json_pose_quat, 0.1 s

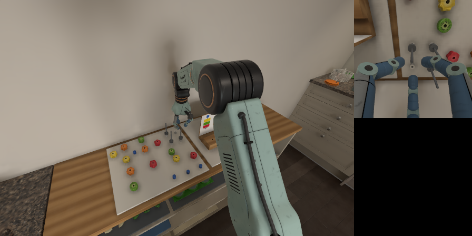R 560 -113 136, -1 1 -100, 51 86 0, 32, tips 0 -24 147, 21 12 147, -21 12 147. Base. Head -27 39. Camera 46 171 662, 69 -35 -63, -45 -89 0
{"arm": {"position": [0.560, -0.113, 0.136], "rotation": [0.004, -0.265, -0.964, -0.003], "gripper": 0.032, "thumb": [0.000, -0.024, 0.147], "index": [0.021, 0.012, 0.147], "middle": [-0.021, 0.012, 0.147]}, "base": [0.000, 0.000, 0.000], "head": [-0.472, 0.688]}

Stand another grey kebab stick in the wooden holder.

{"arm": {"position": [0.559, -0.115, 0.106], "gripper": 0.033, "middle": [-0.020, 0.012, 0.147]}}
